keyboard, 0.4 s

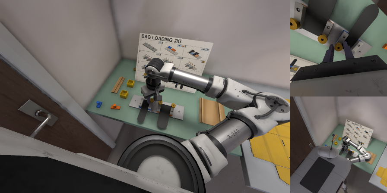R 38 502 344, 0 100 -1, -89 -1 -45, 30. Base. Camera 1377, 0 81 59, 100 0 0

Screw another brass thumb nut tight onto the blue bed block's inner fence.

> q50
